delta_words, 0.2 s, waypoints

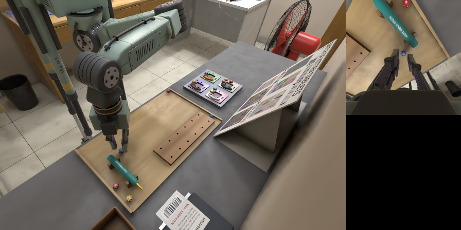R -141 464 322, 0 100 0, -100 0 -10, 21. Base. Camera 520, 2 72 69, 100 -3 0

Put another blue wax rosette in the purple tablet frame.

R down 5 cw 1
